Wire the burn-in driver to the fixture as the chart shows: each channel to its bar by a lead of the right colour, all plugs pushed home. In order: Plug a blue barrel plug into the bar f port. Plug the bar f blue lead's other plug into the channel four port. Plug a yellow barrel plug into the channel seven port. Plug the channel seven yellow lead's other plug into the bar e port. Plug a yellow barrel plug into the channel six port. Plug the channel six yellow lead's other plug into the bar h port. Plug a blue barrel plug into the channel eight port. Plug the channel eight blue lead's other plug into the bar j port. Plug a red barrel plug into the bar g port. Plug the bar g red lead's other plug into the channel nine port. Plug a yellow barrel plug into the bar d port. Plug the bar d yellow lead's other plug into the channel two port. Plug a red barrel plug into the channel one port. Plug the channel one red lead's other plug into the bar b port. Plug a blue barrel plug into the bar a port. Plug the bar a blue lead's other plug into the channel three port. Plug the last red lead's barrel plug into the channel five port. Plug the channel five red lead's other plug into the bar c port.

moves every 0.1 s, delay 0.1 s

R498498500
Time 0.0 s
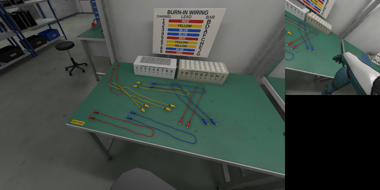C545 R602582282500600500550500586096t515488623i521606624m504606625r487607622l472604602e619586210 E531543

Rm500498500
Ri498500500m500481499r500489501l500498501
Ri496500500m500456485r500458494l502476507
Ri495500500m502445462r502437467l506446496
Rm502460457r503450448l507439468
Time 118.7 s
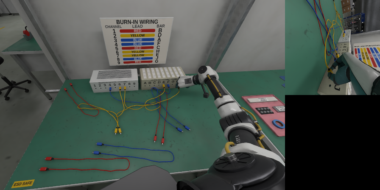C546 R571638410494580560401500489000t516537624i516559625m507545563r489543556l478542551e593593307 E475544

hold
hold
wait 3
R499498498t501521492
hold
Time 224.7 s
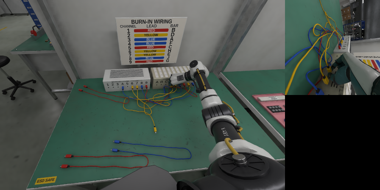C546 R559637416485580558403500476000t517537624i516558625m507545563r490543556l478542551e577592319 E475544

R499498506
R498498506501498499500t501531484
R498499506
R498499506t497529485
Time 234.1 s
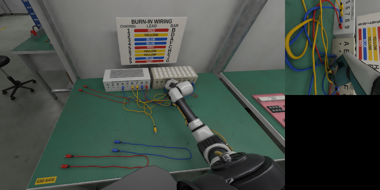C546 R561644410542574553421500562002t514535622i516560624m506545566r490542558l478541553e576616294 E475544

R500501499
R500502499t501499500
R500503499
R500502499
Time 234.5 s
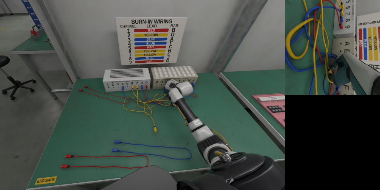C546 R561645410542574553421500562003t515534623i516560624m506545566r490542558l478541553e576616294 E475544

hold
hold
R500499499t501498501i499501500m500499508r500498508l501498506
Rt501502500i500497500m500499507r500498506l501498505
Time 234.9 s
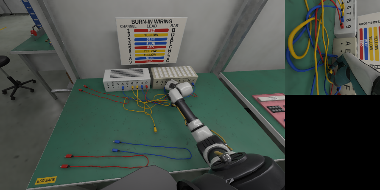C546 R561646410542574553421500562004t515534623i516561625m506545566r490542559l478541553e576616294 E475544

Rt501507498i501493498m500500502r500500501l501500501
Rt501506499i501494499m500500497r500500497l501500497
Rt501504499i501496499r500500497
Rm500500497r500500497l500500498
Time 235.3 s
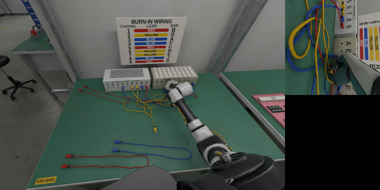C546 R561646410542574553421500562002t515535623i516560625m507544570r490540562l479539555e576616294 E475544

Rm500500497
Rm500500497l500501499
Rm500500498r500501499l500501499
hold
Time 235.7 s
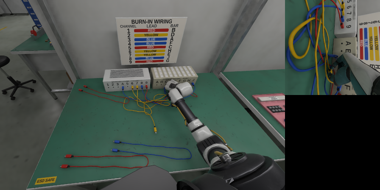C546 R561646410542574553421500562002t515535623i516560625m507544566r490541559l479540553e576616294 E475544

hold
R498497497t501507498i501492497r499501499l500501499
R496495495500499500500t501509498i501491497m500501498r499501498
R495493492500497500500l500501498
R495491490499494501500r500501498
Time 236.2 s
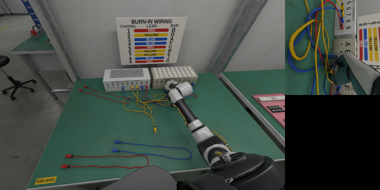C546 R560645409541574553421500561002t515536623i516559625m507545564r490542557l478542552e577616293 E475544

R495488488499489501500i501491497m500500499
R495486488498485501500t501509497
R497486490498482500500t502510497i502489497
R498487492498480501500t502513496i502487496
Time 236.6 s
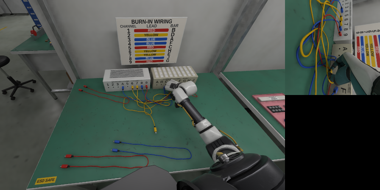C546 R558641405530576558411501545001t515536623i516559625m507545563r490543556l478542551e586611292 E475544

R500489494498480501500t502515494i503484494
R501490497498479501500t502518494i503482493
R502492499497479501500t502520492i503480491
R503493501497479501500t503521491i504477490
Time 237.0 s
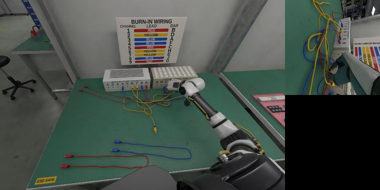C546 R558638404513577562402501519000t515537623i516559625m507545563r490543556l478542551e596602295 E475544

R503494503497480501500
R503496505498481501500
R502497508498485501500t503518493i504481492
R501499509499489501500t502515494i503483493m500500499
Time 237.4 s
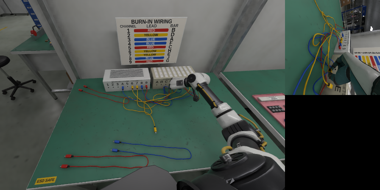C546 R559637406497579561400500494000t515537623i516559625m507545563r490543556l478542551e594597302 E475544

R499499508499494500500t501508498i501490497r500501499
R499499506t501507498
hold
hold
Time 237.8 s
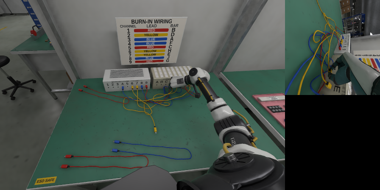C546 R558638409493580560401500489001t515536624i516559625m507545562r490543556l478542551e589597306 E475544

hold
hold
hold
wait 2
R500496501500499500500
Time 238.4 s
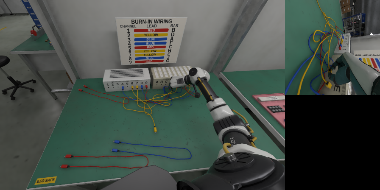C546 R558638409494580560401500489001t515536624i516559625m507545562r490543556l478542551e589597306 E475544

R501493504500498500500t501507498i501492497
R500493505t501506498i501493497
R499496504500499500500i501493498
R498498503t500505499i501494498m500500501
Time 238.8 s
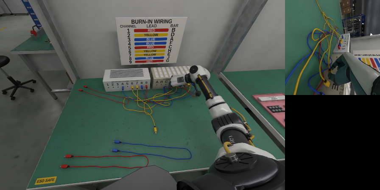C546 R559636411492580560401500487001t515536623i516560625m507545562r490543556l478542551e587597309 E475544

R499498502t500504499r500500501
R499499501r500499501
R500499500m500500501l500500501
R500500500i501495499
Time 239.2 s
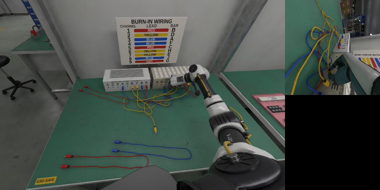C546 R558637412492580559401500487002t515535624i516560625m507545563r490543557l478542551e585597310 E475544

R500501500m500500501r500500501
hold
R500500500i500494498m500500501
R500499501t500506498i501492497
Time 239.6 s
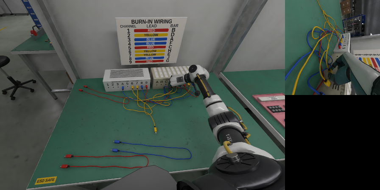C546 R559637413492580559401500487002t515536624i516560625m507545564r490543557l478542552e585597311 E475544

R499499501t500507498i501491497m499500500r500500499
Rt501509497i502490497m500500499l501500499
R499499500t501510497i502489497
Rt501512496i502488496
